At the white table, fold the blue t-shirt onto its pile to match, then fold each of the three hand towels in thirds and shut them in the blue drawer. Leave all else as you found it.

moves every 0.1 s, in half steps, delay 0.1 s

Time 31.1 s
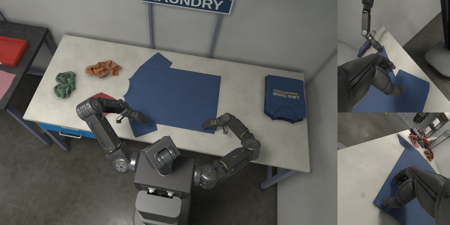C563 R575909427500600500402500519050t513508604i517571605m504571605r490572602l477573592e614829363 L454876425501600504401500514050t513492604i517429605m504429605r490428602l477428592e406773393

L408480573546436499500e420514430
L383486570548424503500e406530415
L362500552541414508500
L353522523528410516500e395574397
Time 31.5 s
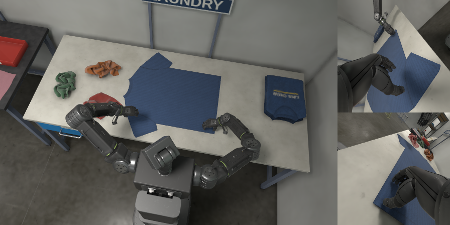C563 R575909427500600500402500519050t513508604i517571605m504571605r490572602l477573592e614829363 L441873437497596527401502483050t513492604i517429605m504429605r490428602l477428592e394775382

L362542492510414520500e403594400
L386554469494430518500e420606413
L420554460482452514500e437606428
L455548464477472508500e455604449
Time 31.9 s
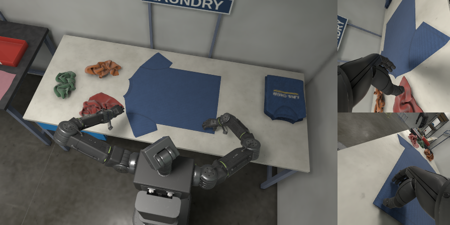C563 R575909427500600500402500519050t513508604i517571605m504571605r490572602l477573592e614829363 L418878439476592531420499440050t513492604i517429605m504429605r490429602l477428592e378788366

L491544468473492502500e466602465
L526542469471508496500e479606484
L560538470467524490500e488602506
L588530473468540486500e499594524
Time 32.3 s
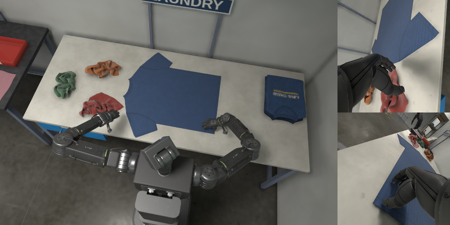C563 R575909427500600500402500519050t513508604i517571605m504571605r490572602l477573592e614829363 L413885434471594516427489433050t513492604i517429605m504429605r490429602l477428592e372803359

L606516475470552483500e509586542
L618502473474562481500e515574551
L619486474477566480500e521558558
R500500497 L615474473483568480500e525538564
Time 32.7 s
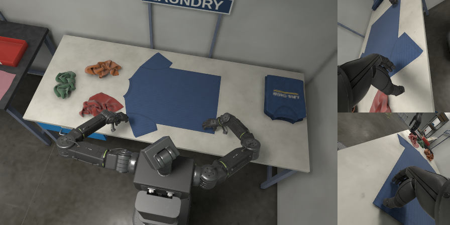C563 R575909427500600500402500519050t513508604i517571605m504571605r490572602l477573592e614829363 L428889429481598505412486455050t513492604i517429605m504429605r490428602l477428592e372817363

L604466475487568480500e528522566
L590462477490564483500e528510563
L574462478494558485500e529502559
L557464480494548488500e524498548
